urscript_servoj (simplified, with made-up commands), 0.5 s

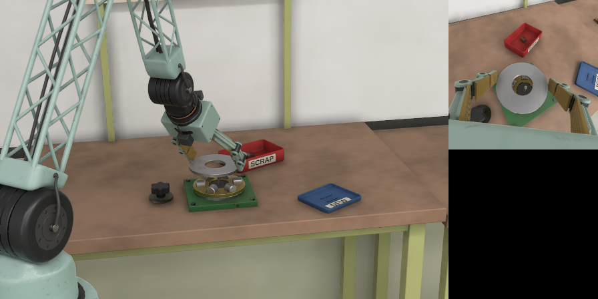R joints -2 28 135 -2 -22 2, 769 28 103, 63 4 -78, 4 -100 -1, 144. Torso joints 226. Base. Camera -859 -988 871, 80 48 -36, 51 -86 -3
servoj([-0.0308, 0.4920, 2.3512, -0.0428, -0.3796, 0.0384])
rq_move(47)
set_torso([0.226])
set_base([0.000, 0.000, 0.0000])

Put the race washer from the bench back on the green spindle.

servoj([-0.0222, 0.4992, 2.3529, -0.0032, -0.3787, 0.0007])
rq_move(61)
